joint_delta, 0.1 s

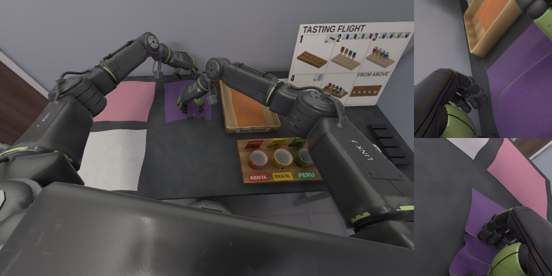R joints 74 -3 -87 53 99 -56 -51, 507 147 17, 8 -3 -100, -14 99 -4, 49, tips 15 15 124, 21 78 126, 4 79 125, -13 80 122, -28 82 109. L joints 69 31 -67 50 100 -52 -74, 679 215 44, 33 4 -94, -32 95 -7, 44, tips 15 -18 124, 21 -76 125, 4 -76 125, -12 -77 122, -28 -79 109. Torso joints 437. Base. Head 10 60. Camera 90 14 538, 49 9 -87, 17 -98 0

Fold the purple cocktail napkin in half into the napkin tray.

R502502500505499499504502t500498501i500501500m500500500r500500500l500500500 L500500500500500500500501t500500500i500500500m500500500r500500500l500500500 B500500500 E500500
